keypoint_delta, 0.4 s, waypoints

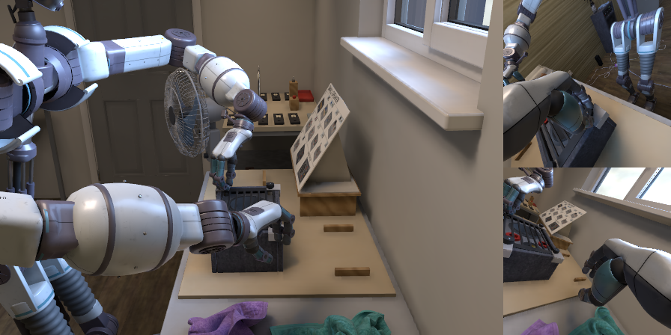R 36 553 925, 32 88 34, 60 -47 65, 36, tips 21 29 153, 34 86 155, 9 86 154. L -93 582 1359, -1 100 -3, 52 3 86, 13, tips 21 -42 153, 34 -76 154, 9 -75 154. Base. Camera 1588, -1 37 93, 100 3 0

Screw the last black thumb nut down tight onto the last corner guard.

R500500501501500498501500498t500499500i500501500m500501501 L503502496495500484493500524t501486496i498508497m500508497 B500500500
